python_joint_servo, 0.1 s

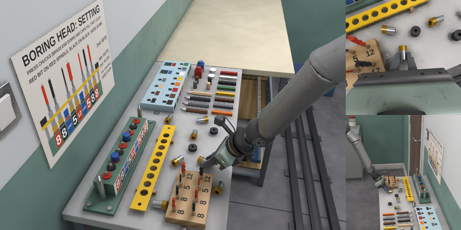R joints -21 35 -23 125 6 -13 17, 580 -35 838, 59 -19 -78, -31 -95 0, 19. Torso joints 481. Base. Camera 525 651 1515, 19 -79 -59, -97 -22 -2
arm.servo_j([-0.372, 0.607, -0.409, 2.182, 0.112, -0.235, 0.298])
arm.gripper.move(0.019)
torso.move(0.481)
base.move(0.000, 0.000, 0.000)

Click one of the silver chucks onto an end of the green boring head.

arm.servo_j([-0.370, 0.600, -0.408, 2.183, 0.113, -0.231, 0.300])
arm.gripper.move(0.000)
